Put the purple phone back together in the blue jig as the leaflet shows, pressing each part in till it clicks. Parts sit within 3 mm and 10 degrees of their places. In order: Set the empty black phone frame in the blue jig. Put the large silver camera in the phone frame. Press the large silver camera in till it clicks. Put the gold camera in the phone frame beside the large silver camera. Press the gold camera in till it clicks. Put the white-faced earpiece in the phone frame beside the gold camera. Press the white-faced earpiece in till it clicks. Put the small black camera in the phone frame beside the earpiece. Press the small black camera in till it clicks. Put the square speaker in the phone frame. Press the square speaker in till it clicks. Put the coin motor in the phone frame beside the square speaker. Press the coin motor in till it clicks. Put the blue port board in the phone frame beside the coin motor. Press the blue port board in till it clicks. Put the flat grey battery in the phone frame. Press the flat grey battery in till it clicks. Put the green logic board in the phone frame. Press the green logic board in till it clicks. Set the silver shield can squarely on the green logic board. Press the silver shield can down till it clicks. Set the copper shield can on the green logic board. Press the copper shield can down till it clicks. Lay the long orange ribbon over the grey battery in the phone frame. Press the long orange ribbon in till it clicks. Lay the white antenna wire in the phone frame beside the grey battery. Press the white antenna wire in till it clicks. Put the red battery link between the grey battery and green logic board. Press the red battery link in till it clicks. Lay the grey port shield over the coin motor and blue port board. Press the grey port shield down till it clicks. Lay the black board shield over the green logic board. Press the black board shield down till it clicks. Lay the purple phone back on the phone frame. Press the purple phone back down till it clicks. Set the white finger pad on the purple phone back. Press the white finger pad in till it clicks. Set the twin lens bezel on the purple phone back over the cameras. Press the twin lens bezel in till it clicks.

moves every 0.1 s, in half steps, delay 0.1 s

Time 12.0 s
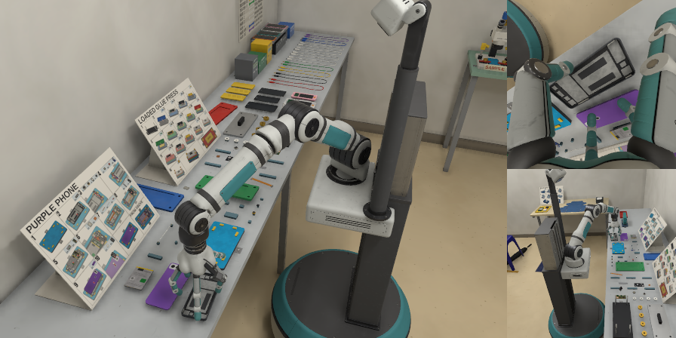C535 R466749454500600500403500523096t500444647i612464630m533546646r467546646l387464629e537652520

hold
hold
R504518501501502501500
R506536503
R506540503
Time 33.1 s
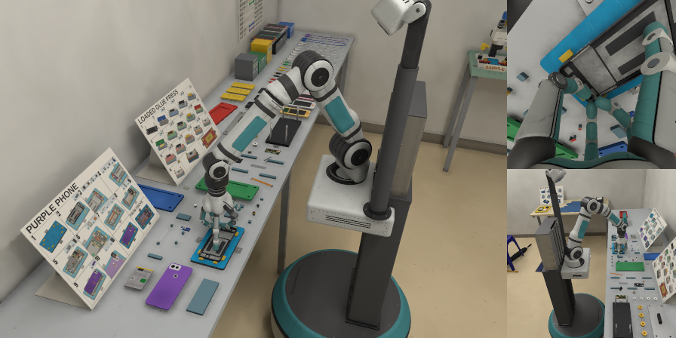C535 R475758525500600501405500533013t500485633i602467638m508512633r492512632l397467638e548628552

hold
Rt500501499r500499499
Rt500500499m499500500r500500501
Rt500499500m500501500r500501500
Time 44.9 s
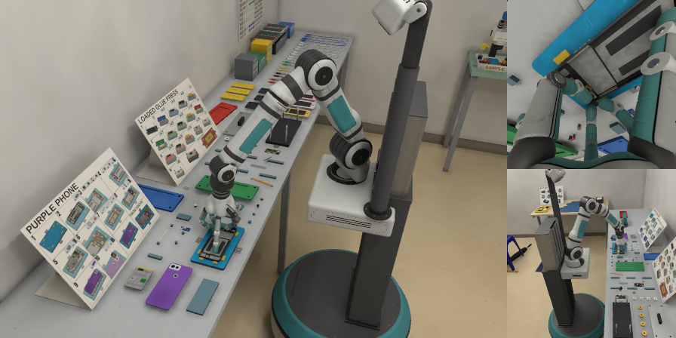C535 R475759525490599503406490533019t500486627i612463630m511515632r488515633l387463629e550627552

Rt500489509
Ri503499497
Rt500498500i503499497
R501498501t500500499
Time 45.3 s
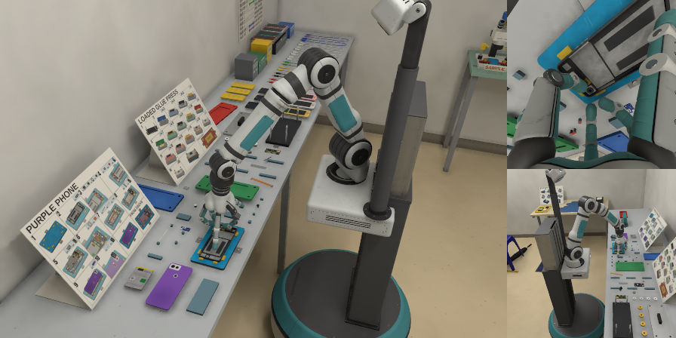C535 R475756525490599504406490533026t500476638i611464631m511515632r488515633l387463629e552626553

R504492501499500499500t500501498
R506480503497500494500t500504497
R510474507495500490500t500505496
R516480509495500487500
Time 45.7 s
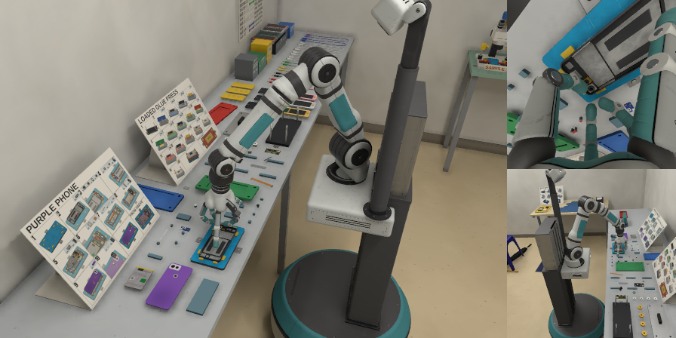C535 R476753525493600502406493533025t500477636i612464630m511515632r488515633l387463629e552626553

R516490509497500489500t500503498
R509496505
hold
hold
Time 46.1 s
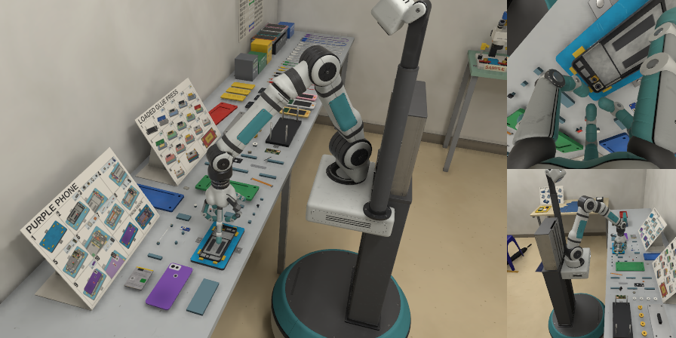C535 R478752527499600500406499533022t500481633i612464630m511515632r488515633l387463629e553625555

R500494500499508499500
R499490499499520499500
R497492500500536500500
R496498499501548501500
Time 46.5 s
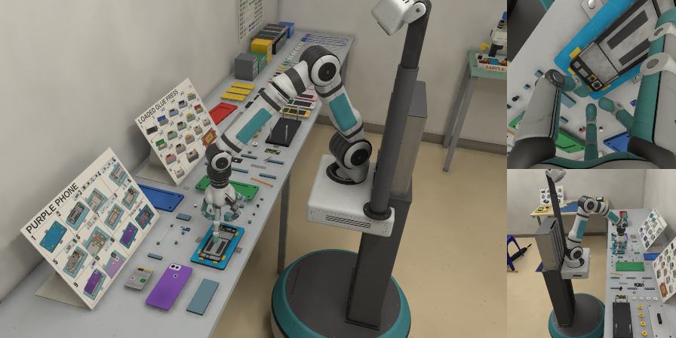C535 R478750526500600500410500543022t500481633i612464630m511515632r488515633l387463629e553625555

R497506497503552503500
R497514497503548506500
R499526499505532507500
R501532499506518505500
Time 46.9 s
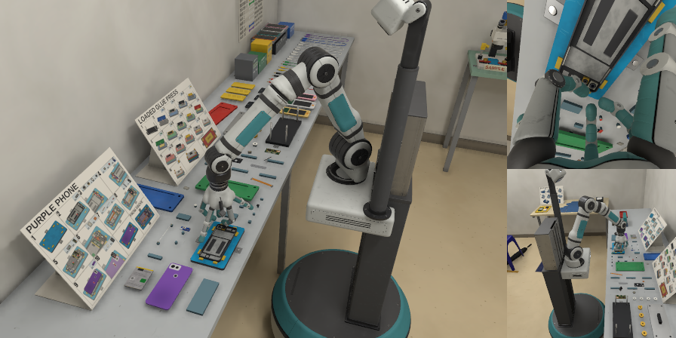C535 R476753526498600502431497572022t500481633i612464630m511515632r488515633l387463629e552626554

R503528500504508504500
R501516501
R502508504
R502506507t500498502
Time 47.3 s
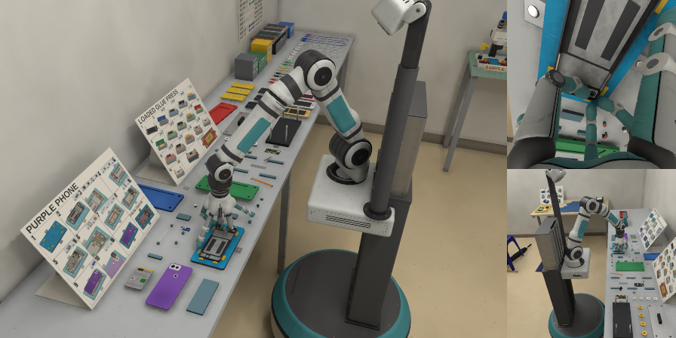C535 R476758526496600505435493576021t500483631i612464630m511515632r488515633l387463629e549627552

R502504510500500500500t500497503
R503504511t500496503
Rt500496504
R502502504
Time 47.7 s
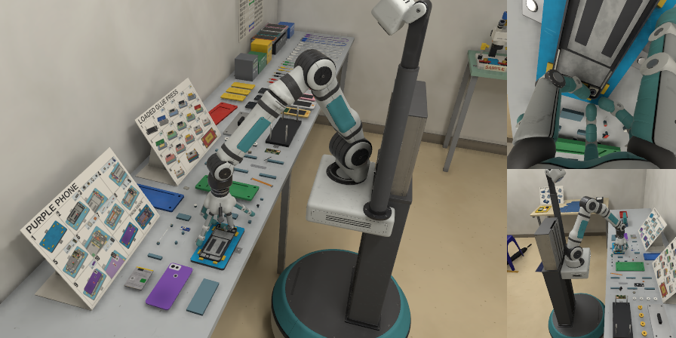C535 R476758527496600505435494576021t500483630i612464630m511515632r488515633l387463629e549627552

R503492503
R503484503t500496504
R501486501t500497503
Rt500501499
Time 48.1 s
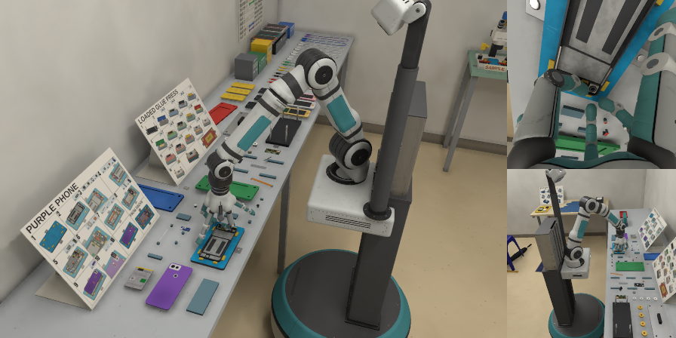C535 R476756527496600505435494576023t500479634i612464630m511515632r488515633l387463629e550627553

hold
Rt500502498
R504494501
R506484500497500497500
R510474498496500496500
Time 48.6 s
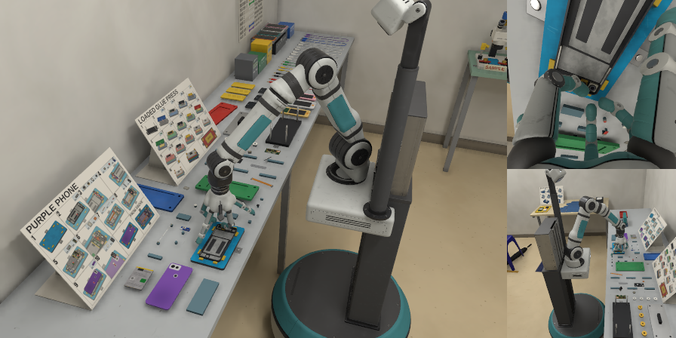C535 R476756527496600505435493576023t500480633i612464630m511515632r488515633l387463629e551626553

R518478495493500496500
R525486493493500496500
R517492496496500496500
hold
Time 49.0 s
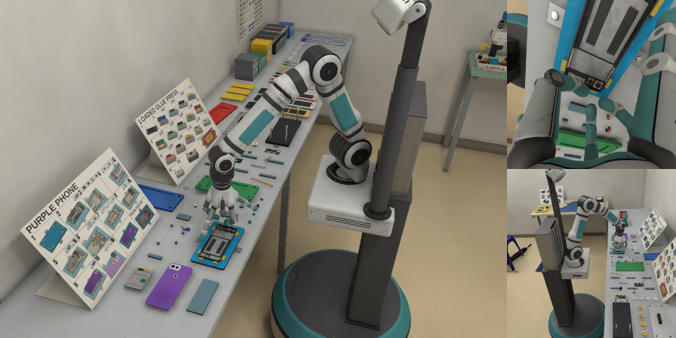C535 R480752526499600501435499576023t500481633i612464630m511515632r488515633l387463629e554625555

hold
hold
R500496497500484500500
R495494493500466500500
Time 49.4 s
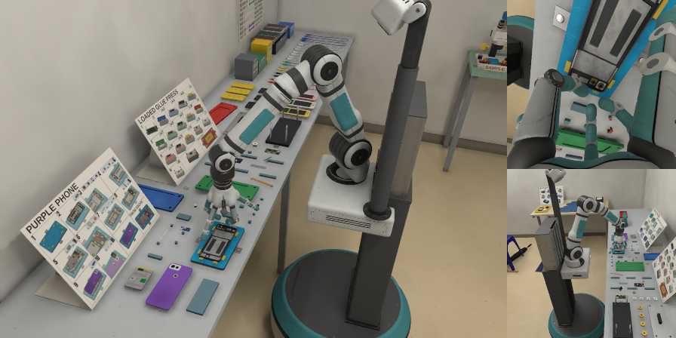C535 R480751526500600500435500576023t500481633i612464630m511515632r488515633l387463629e554625555

R490496488500448500500
R485498484500432500500
R484498482500422503500
R482500481500418503500
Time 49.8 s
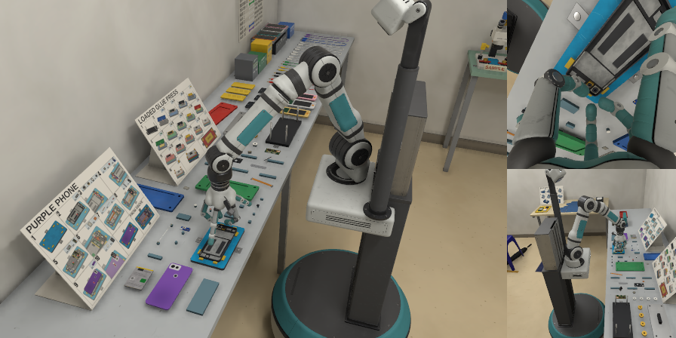C535 R478751523500600500411500547023t500481633i612464630m511515632r488515633l387463629e552626554

R484506482502424510500
R489516485501436517500
R495520490498456520500
R498524496498476517500
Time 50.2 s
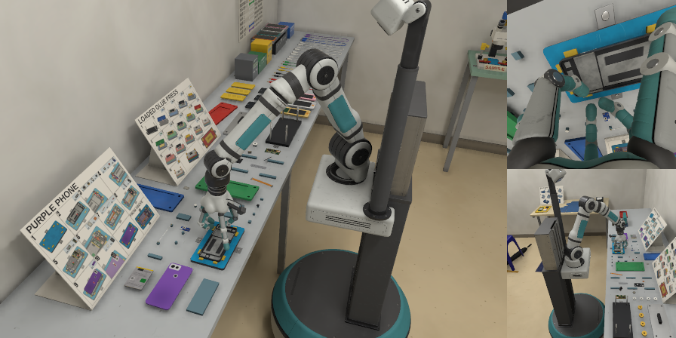C535 R474753519493600500401493492023t500481633i612464630m511515632r488515633l387463629e551627552

R500520500499490510500
R501514501499496504500
R503506503
R505500507
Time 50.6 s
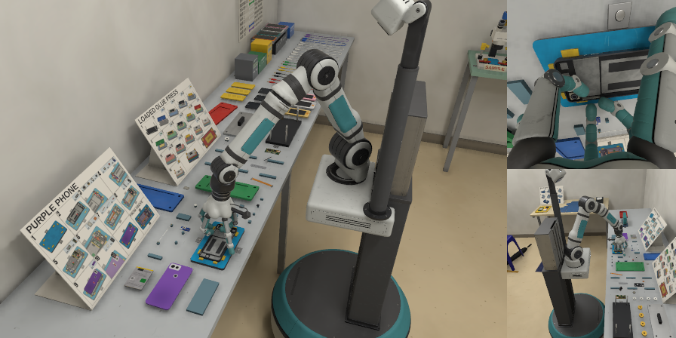C535 R473758518485599497403485481023t500481633i612464630m511515632r488515633l387463629e551627551

R505496507
R505498507
R503498508
R503498508
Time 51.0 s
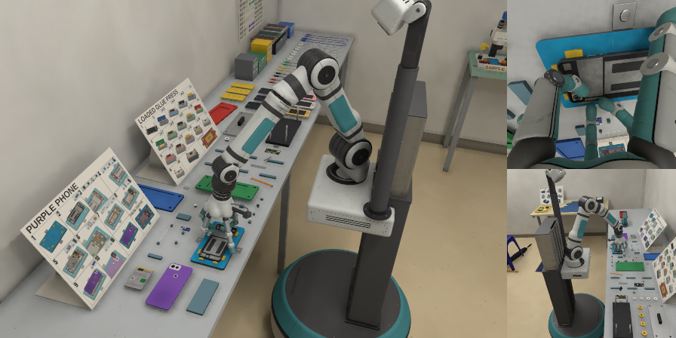C535 R474758519485599497403485481022t500481633i612464630m511515632r488515633l387463629e552626552

R505498507
R505500507
hold
R503498506
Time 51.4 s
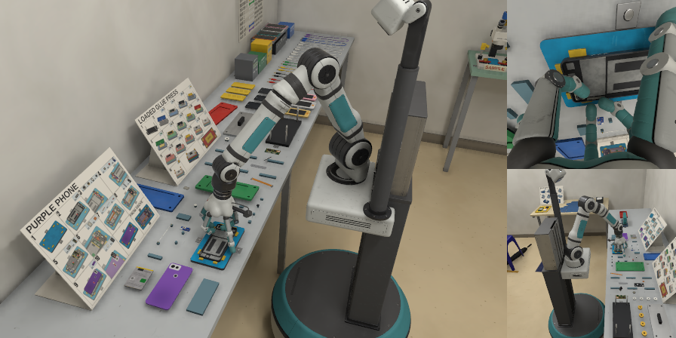C535 R474758520485599497403485481021t500482632i612464630m511515632r488515633l387463629e552626552

R502488504
R503480503
R501484501t500498501
Rt500499500
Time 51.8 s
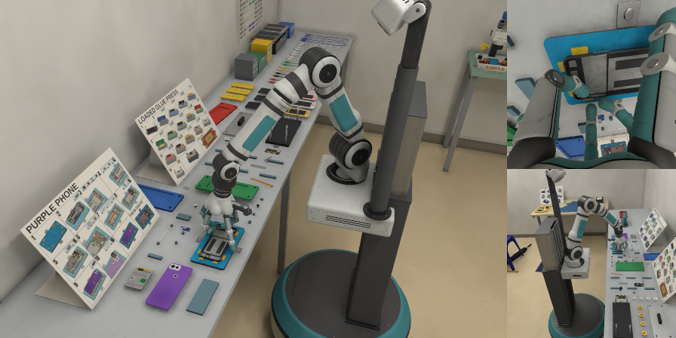C535 R474756521485599497403485481022t500481633i612464630m511515632r488515633l387463629e553625553

R501498501t500501500
Rt500501500
R503496503501500499500
R506484508501500490500
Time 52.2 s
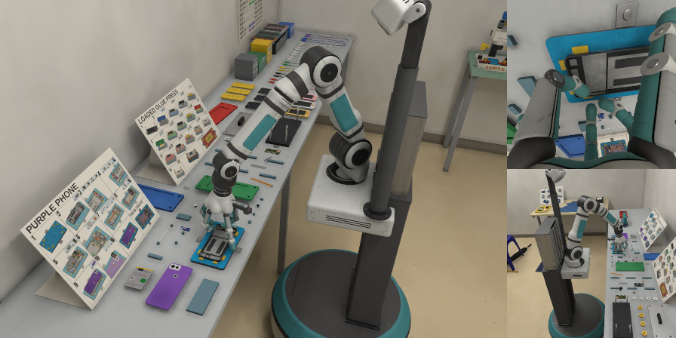C535 R474755521485599497403485481022t500481633i612464630m511515632r488515633l387463629e554625553

R511474515502500483500
R517480526503500481500
R520492529504500484500
R514496521501500490500
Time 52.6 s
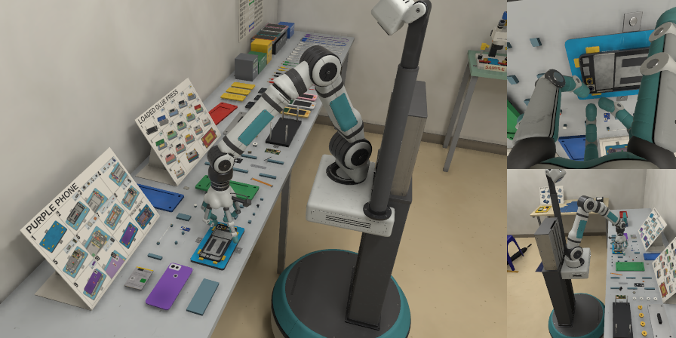C535 R477752525497600499402497480022t500481633i612463630m511515632r488515633l387463629e553625554

hold
hold
hold
R501488501500504500500
R500480500500510500500
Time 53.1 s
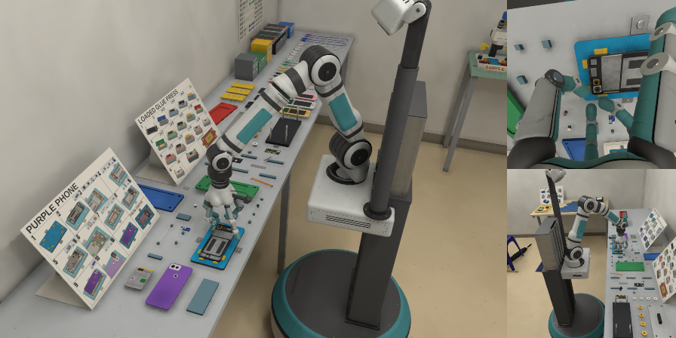C535 R478751527500600499402500481022t500481633i612463630m511515632r488515633l387463629e553625555

R497484500500520500500
R496492499500532500500
R493498496501544501500
R491504495500550503500
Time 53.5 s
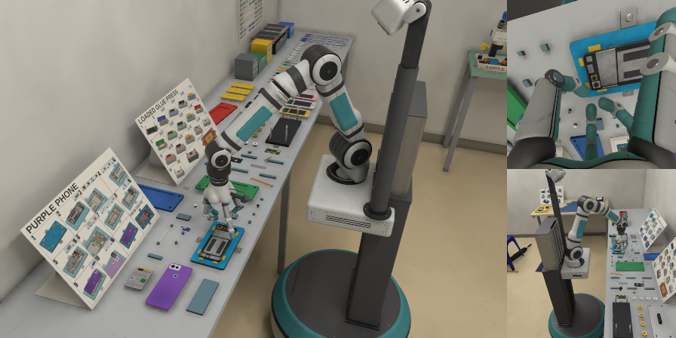C535 R477749526500600500400500496022t500481633i612463630m511515632r488515633l387463629e554625555

R494516495500544508500
R497528497503534514500
R499534499505520513500
R500534500502510510500
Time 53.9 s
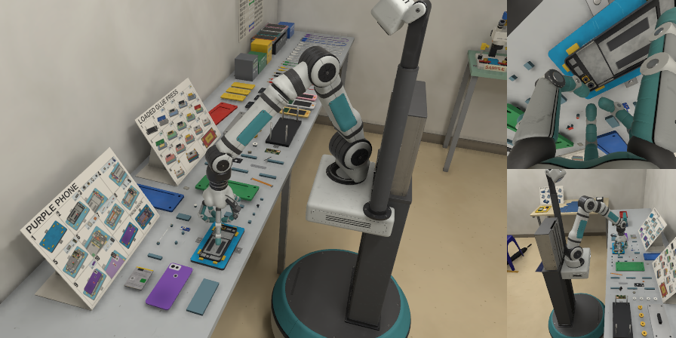C535 R475752525494600502404494528022t500481633i612463630m511515632r488515633l387463629e552626554

R501530501500504506500
R504526501
R501524501
R500526503t500497504
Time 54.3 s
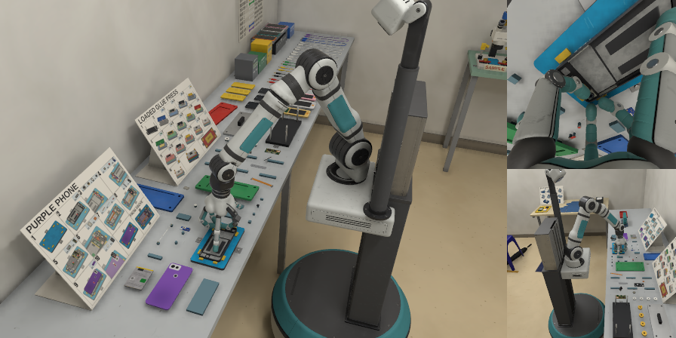C535 R475758525490599503406490532021t500484629i612463630m511516632r488515633l387463629e550627552

Rt500495506
R497518503t500494509m500498500
R497496503t500493510
R497474503t500492511m500497500
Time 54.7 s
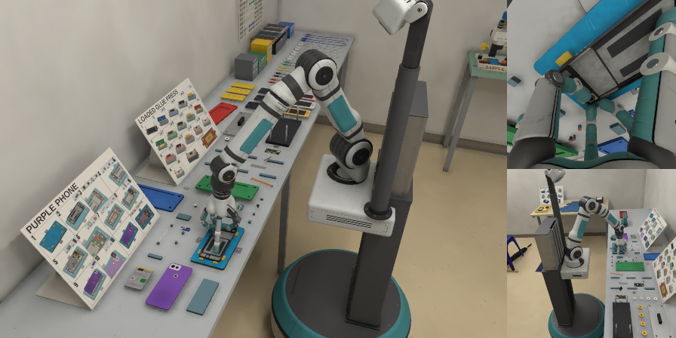C535 R475759525490600503406490532021t500485626i612463630m511517633r488515633l387463629e550627552

R500476503m500498500
Rt500497503m500499500
Rt500502497m500501500
Rt500504496m500501500
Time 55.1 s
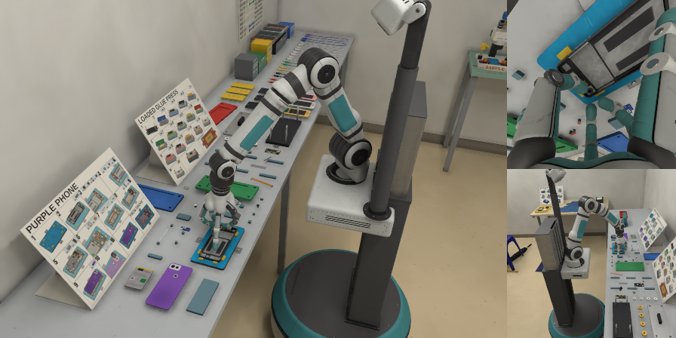C535 R475756525490599503406490532024t500477637i612463630m511514633r488515633l387463629e552626553

R502494504t500505496i501500499m499499500r502499500
R503478514500502500500t500504498
R506460532500504497500
R509448562497508494500i502499498
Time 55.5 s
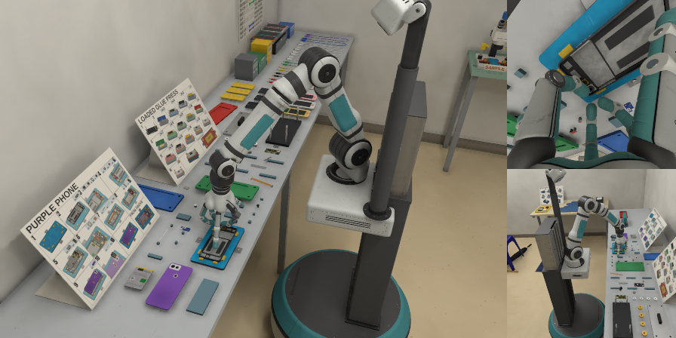C535 R475754526490599503406490533020t500482633i611464630m511514633r490515633l387463629e553625554

R513444590497514492500
R517448612497516492500
R518456622498516493500i501500499
R519464628498518493500
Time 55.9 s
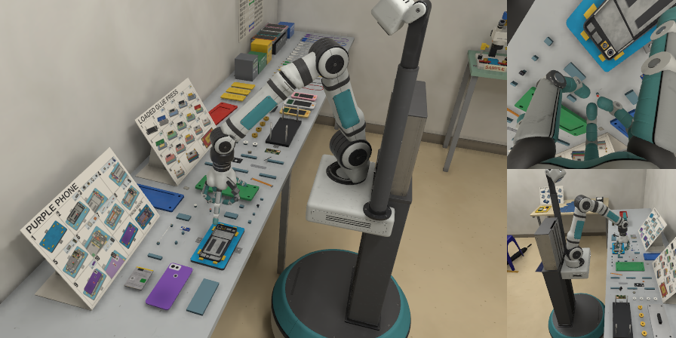C535 R477743544495600501409495541018t500483633i613463629m510514633r490514633l387463629e561621562

R519474631498518496500
R519482634500518497500
R519486634501520499500
R518492635501520499500
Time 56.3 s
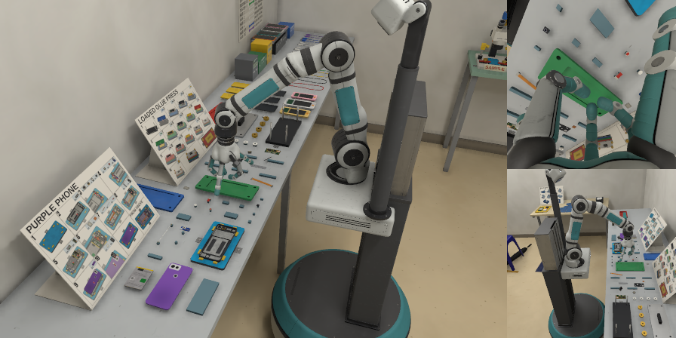C535 R481737572499600500415499553018t500483633i613463629m510514633r490514633l387463629e567619569

R518494635501518499500
R518496635501518499500
R520498635501518499500
R519500636503518500500
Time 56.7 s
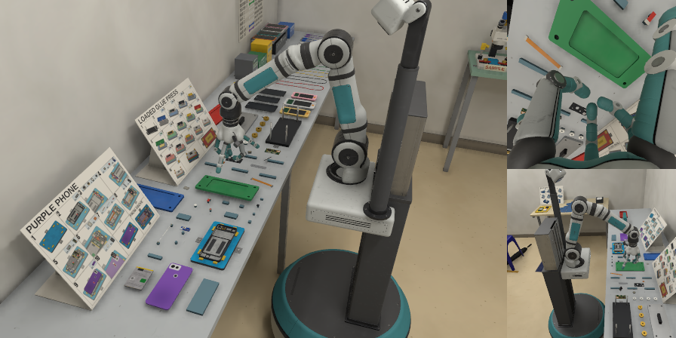C535 R484735601500600499424500564018t500483633i613463629m510514633r490514633l387463629e567619575

R519500636503520500500
R518500635503520500500
R518500635503518500500
R519502634503518500500
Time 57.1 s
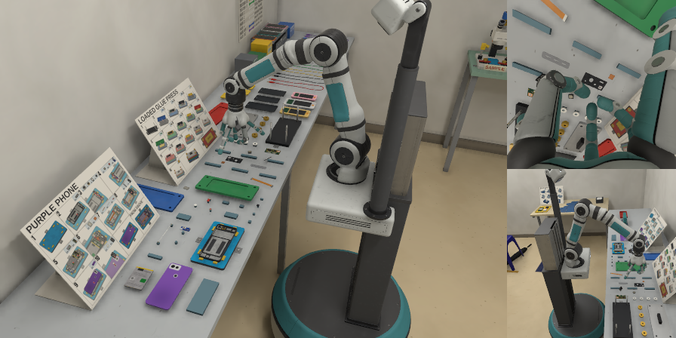C535 R488735631500600499434500575018t500483633i613463629m510514633r490514633l387463629e563622585

R519502634501520499500
R518502635501518499500
R519504634501518501500
R519504634501518501500
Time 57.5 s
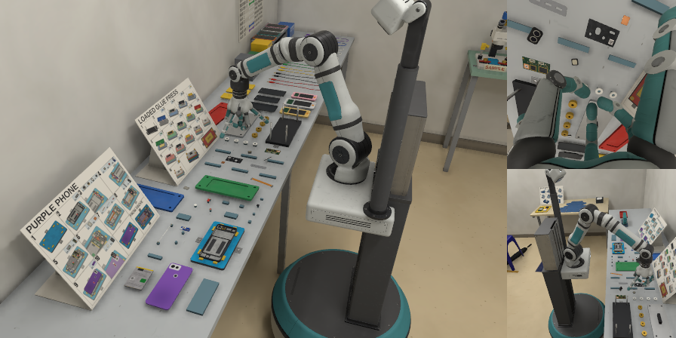C535 R491736660500600499445501583018t500483633i613463629m510514633r490514633l387463629e557628598

R519506634503520500500
R519512631503520500500
R519516628503518500500
R517520615503516500500
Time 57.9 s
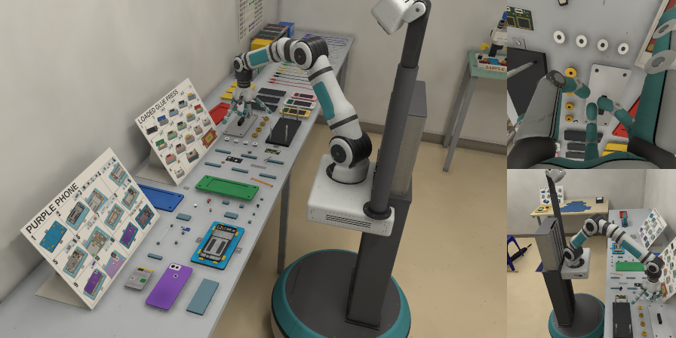C535 R495738689500600499457501590018t500483633i613463629m510514633r490514633l387463629e553638615

R513524598501514501500
R509526568501510501500
R506526538
R502514515503502500500
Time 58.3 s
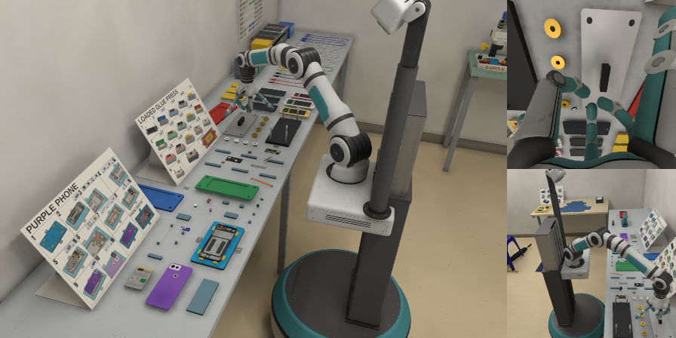C535 R497743711500600499467501594018t500483633i613463629m510514633r490514633l387463629e550653629

hold
hold
hold
hold
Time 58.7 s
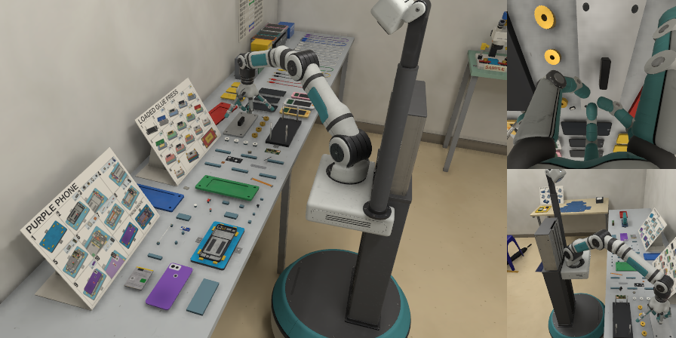C535 R498745713500600500468500595018t500483633i613463629m510514633r490514633l387463629e550655630

hold
R501496496
R500496494
hold
hold
